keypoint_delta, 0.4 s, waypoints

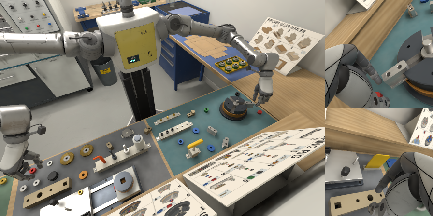R -529 563 195, 1 100 0, -28 0 -96, 10, tips 16 33 135, 17 71 136, 7 47 81, -11 43 71. L 509 659 599, 0 100 -1, 8 1 100, 15, tips 15 -29 134, 16 -73 135, 7 -47 80, -11 -43 71. Camera 732, -5 75 66, 100 6 0

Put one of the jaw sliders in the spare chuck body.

R499500501502499504499500495t500500500i500500500m500500500r500500500 L463503509501499499502500508t500500500i500501501m500501500r500500500
